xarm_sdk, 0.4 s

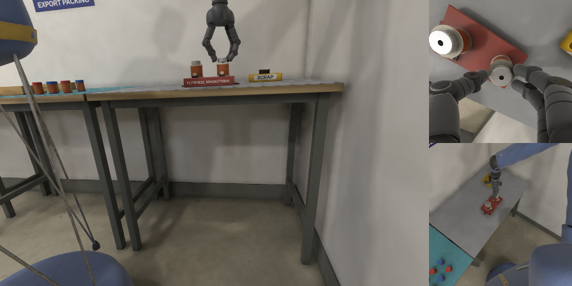R 753 -187 912, 1 1 -100, 84 -54 0, 41, tips 0 -32 177, 15 31 179, -15 31 178. Base. Camera 12 -720 845, 74 60 -31, 61 -79 -5
arm.set_servo_cartesian([752.5, -187.2, 911.7, 179.8, -0.5, 57.3])
arm.set_gripper_position(228)
arm.move_thumb(0.0, -32.3, 176.7)
arm.move_index(15.2, 31.4, 178.6)
arm.move_middle(-15.2, 30.8, 178.0)
base.move(0.0, 0.0, 0.0)

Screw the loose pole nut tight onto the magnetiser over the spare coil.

arm.set_servo_cartesian([751.8, -187.1, 911.5, 179.8, -0.2, 53.9])
arm.set_gripper_position(159)
arm.move_thumb(0.0, -25.7, 176.7)
arm.move_index(15.2, 23.5, 178.5)
arm.move_middle(-15.2, 24.9, 178.0)
base.move(0.0, -0.1, 0.0)
